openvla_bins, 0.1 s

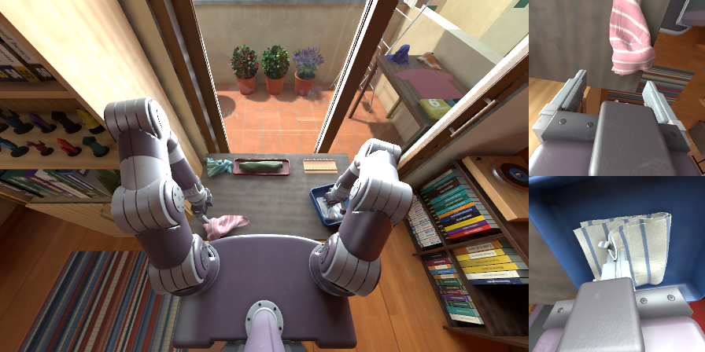R 343 156 932, 0 54 84, 97 -20 13, 4. L -250 150 777, 0 53 85, 0 85 -53, 94. Base. Head 0 57. Camera 896, 0 -54 -84

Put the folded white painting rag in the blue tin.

128 129 129 128 128 128 11 128 128 128 128 128 128 255 128 128 128 128 128
